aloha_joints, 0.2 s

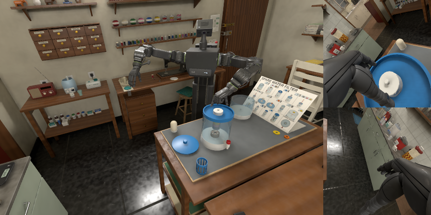R joints 125 57 -118 84 -88 60 -153, 611 -355 1133, 1 0 -100, 100 0 1, 81, tips 13 -10 103, 18 89 104, 3 90 105, -11 90 102, -24 88 86. L joints 99 41 -96 62 124 -67 -50, 630 220 1061, -1 -1 -100, -41 91 0, 58, tips 13 10 104, 13 -86 105, 5 -37 62, -9 -34 55, -18 -33 50. Torso joints 723. Base. Camera 1527 265 1570, -77 -37 -52, -39 92 -7
[1.732, 0.723, -1.679, 1.089, 2.163, -1.177, -0.866, 0.72, 0.013, 0.010, 0.104, 0.013, -0.086, 0.105, 0.005, -0.037, 0.062, -0.009, -0.034, 0.055, -0.018, -0.033, 0.050, 2.184, 1.002, -2.059, 1.471, -1.542, 1.045, -2.676, 1.00, 0.013, -0.010, 0.103, 0.018, 0.089, 0.104, 0.003, 0.090, 0.105, -0.011, 0.090, 0.102, -0.024, 0.088, 0.086, 0.723, 0.000, 0.000, 0.000]

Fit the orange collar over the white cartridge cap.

[1.745, 0.816, -1.688, 1.177, 2.134, -1.148, -0.803, 0.53, 0.013, -0.001, 0.100, 0.013, -0.074, 0.096, 0.005, -0.036, 0.062, -0.009, -0.034, 0.055, -0.018, -0.033, 0.049, 2.185, 1.003, -2.059, 1.474, -1.543, 1.046, -2.674, 1.00, 0.013, -0.010, 0.103, 0.018, 0.089, 0.104, 0.003, 0.090, 0.105, -0.011, 0.090, 0.102, -0.024, 0.088, 0.086, 0.723, 0.000, 0.000, 0.000]
